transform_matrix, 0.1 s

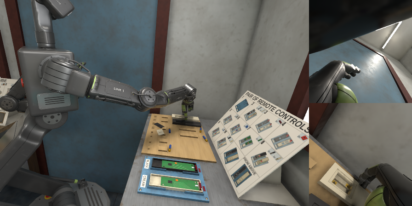R 710 -191 29, 12 -12 -99, 65 76 -1, 43, tips 15 17 124, 24 76 126, 7 76 125, -10 40 59, -21 39 53. L 219 148 263, 84 -24 49, 44 -24 -86, 96, tips 15 12 123, 21 -106 124, 4 -106 125, -13 -107 122, -28 -104 102. Base. Camera -18 -821 435, 56 76 -33, 81 -58 8
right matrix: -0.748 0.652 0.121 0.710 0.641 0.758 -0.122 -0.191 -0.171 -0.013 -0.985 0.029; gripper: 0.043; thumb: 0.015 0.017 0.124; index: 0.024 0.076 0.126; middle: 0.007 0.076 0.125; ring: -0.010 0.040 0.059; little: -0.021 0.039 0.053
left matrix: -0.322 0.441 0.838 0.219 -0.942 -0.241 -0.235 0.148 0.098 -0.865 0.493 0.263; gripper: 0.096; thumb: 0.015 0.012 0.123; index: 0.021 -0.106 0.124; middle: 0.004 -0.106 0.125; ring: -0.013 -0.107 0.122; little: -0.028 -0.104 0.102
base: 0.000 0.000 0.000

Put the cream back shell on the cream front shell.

right matrix: -0.749 0.652 0.121 0.710 0.641 0.758 -0.122 -0.191 -0.171 -0.014 -0.985 0.039; gripper: 0.029; thumb: 0.016 0.032 0.122; index: 0.023 0.069 0.124; middle: 0.006 0.069 0.123; ring: -0.010 0.041 0.058; little: -0.021 0.040 0.053
left matrix: -0.322 0.442 0.837 0.219 -0.942 -0.240 -0.236 0.148 0.097 -0.864 0.494 0.263
